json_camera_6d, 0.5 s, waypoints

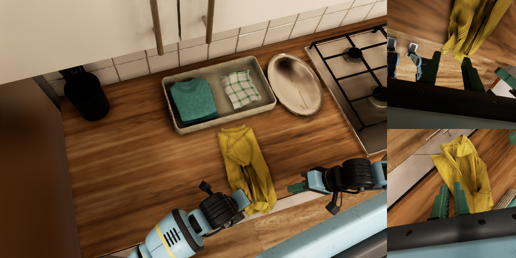R 315 190 947, -57 34 75, -82 -27 -50, 10. L 140 233 924, 40 16 90, 76 -61 -22, 37. Base. Camera 1944, 1 -42 -91
{"right": {"position": [0.315, 0.190, 0.947], "rotation": [-0.029, 0.901, -0.432, -0.821, -0.268, -0.504], "gripper": 0.010}, "left": {"position": [0.140, 0.233, 0.924], "rotation": [-0.516, -0.775, 0.364, 0.759, -0.611, -0.224], "gripper": 0.037}, "base": [0.000, 0.000, 0.000]}

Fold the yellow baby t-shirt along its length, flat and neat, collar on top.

{"right": {"position": [0.291, 0.195, 0.959], "rotation": [0.106, 0.903, -0.417, -0.854, -0.132, -0.503], "gripper": 0.021}, "left": {"position": [0.146, 0.217, 0.943], "rotation": [-0.424, -0.820, 0.385, 0.811, -0.533, -0.243], "gripper": 0.029}, "base": [0.000, 0.000, 0.000]}
